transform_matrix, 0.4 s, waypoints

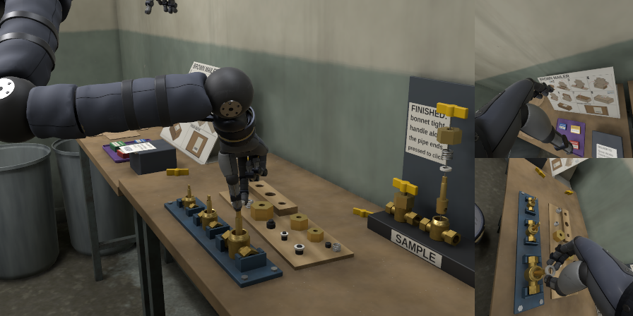R 85 -603 119, -3 -9 -99, 92 38 -7, 15, tips 15 31 124, 24 62 125, 6 60 125, -10 42 56, -22 42 51. L 580 -93 427, 0 0 -100, -100 0 0, 96, tips 15 12 123, 21 -106 124, 4 -106 125, -13 -107 122, -28 -104 102. Base. Camera -624 -1000 448, 83 47 -30, 48 -88 -3
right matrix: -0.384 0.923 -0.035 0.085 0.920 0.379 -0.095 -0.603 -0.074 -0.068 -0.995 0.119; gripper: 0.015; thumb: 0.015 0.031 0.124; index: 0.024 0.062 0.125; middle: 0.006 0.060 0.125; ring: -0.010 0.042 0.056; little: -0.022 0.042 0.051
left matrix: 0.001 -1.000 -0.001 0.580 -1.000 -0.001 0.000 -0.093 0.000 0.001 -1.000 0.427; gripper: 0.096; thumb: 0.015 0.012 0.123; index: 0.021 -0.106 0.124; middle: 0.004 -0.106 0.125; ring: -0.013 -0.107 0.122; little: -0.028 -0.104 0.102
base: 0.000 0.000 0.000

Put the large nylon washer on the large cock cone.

right matrix: -0.383 0.923 -0.023 0.085 0.920 0.379 -0.098 -0.603 -0.082 -0.059 -0.995 0.108; gripper: 0.000; thumb: 0.016 0.039 0.122; index: 0.023 0.058 0.124; middle: 0.006 0.057 0.124; ring: -0.011 0.043 0.056
left matrix: 0.001 -1.000 0.000 0.580 -1.000 -0.001 0.000 -0.094 0.000 0.000 -1.000 0.427
